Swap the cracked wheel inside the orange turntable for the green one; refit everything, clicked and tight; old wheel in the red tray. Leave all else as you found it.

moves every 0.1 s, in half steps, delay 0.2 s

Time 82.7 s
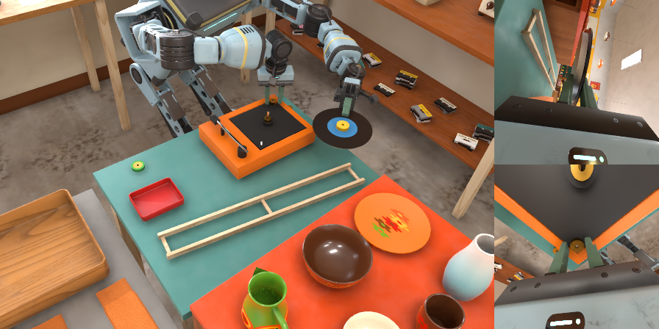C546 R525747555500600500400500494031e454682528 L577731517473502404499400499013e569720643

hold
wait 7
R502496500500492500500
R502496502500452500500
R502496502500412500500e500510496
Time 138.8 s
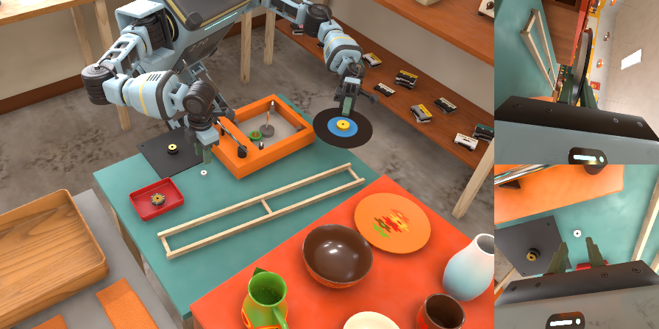C546 R471748488501600500557500418035e401703518 L577731517473501404499400499013e569719643

hold
hold
hold
R500518500
R502538500
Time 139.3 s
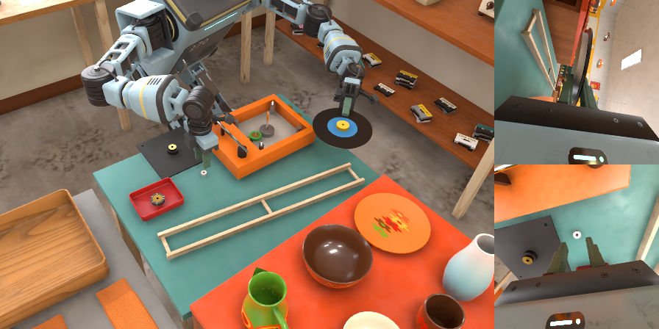C546 R471750488500600500557500418035e400704518 L577731517473502404499400499013e569720643

R500548500
R500544500
R500532500
R500522502
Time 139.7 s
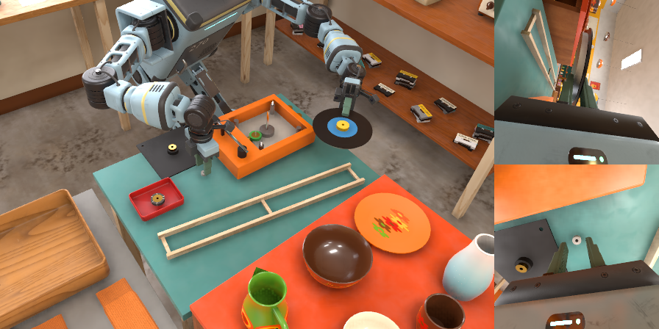C546 R471759488500600500557500418035e400707517 L577731517473502404499400499013e569720643

R500512502
hold
hold
R498498500500500500465
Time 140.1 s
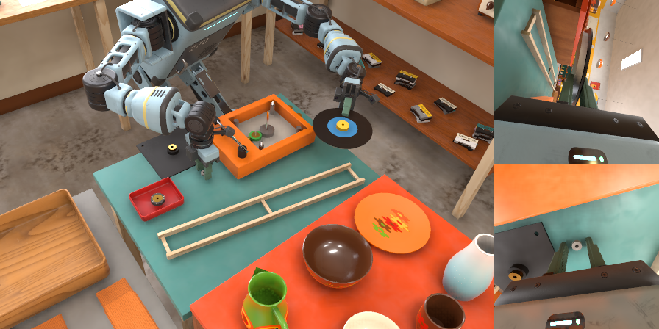C546 R471763488500600500557500418035e400708517 L577731517473502404499400499013e569720643

hold
R500500500
hold
hold
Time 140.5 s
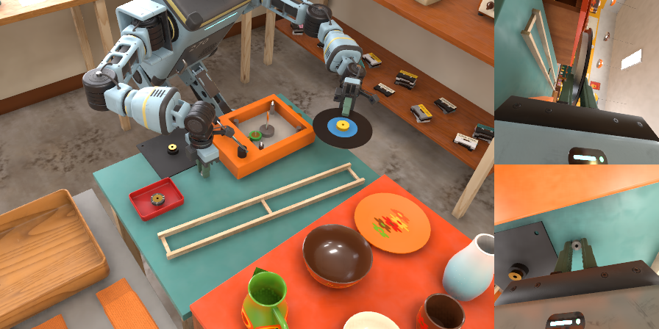C546 R471762488500600500557500418017e400708518 L577731517473502404499400499013e569720643

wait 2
R502468502
R505432506
R516408514e514466498 Le500504498
R525404525
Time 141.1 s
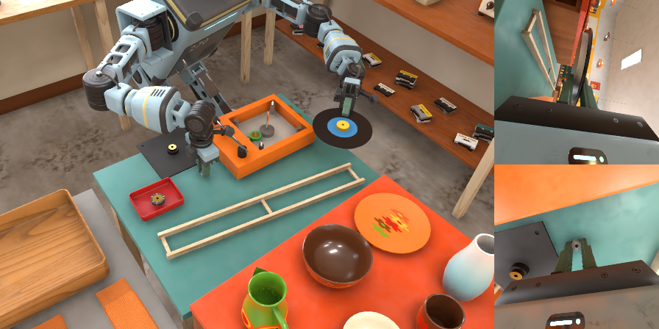C546 R471760488500600500557500418017e400707517 L577731517473502404499400499013e569720643

R541408538
R554424550
R568448563
R575470572
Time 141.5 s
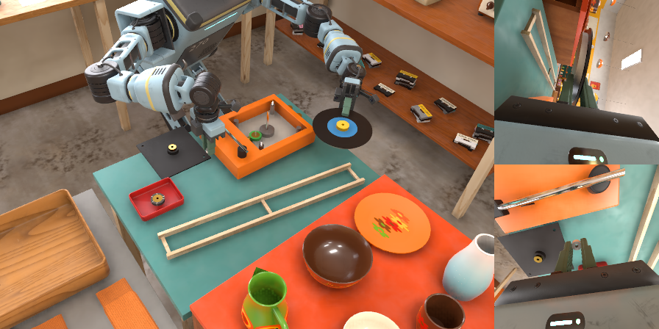C546 R478738495501600500557500418017e408699517 L577731517473502404499400499013e569720643

R579492575e564484499
R579512575e569484502
R579530573
R572542568
